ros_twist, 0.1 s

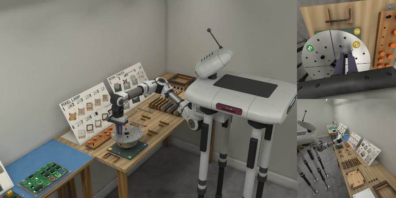R 645 270 985, 0 0 -100, 99 13 0, 8. Base. Camera -488 1559 2063, 51 -73 -45, -82 -57 -2

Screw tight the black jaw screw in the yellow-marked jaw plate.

twist: {linear: {x: 0.000, y: 0.000, z: 0.000}, angular: {x: 0.00, y: 0.01, z: -2.23}}
gripper: {position: 0.000}
cmd_vel: {linear: {x: 0.000, y: 0.000}, angular: {z: 0.00}}
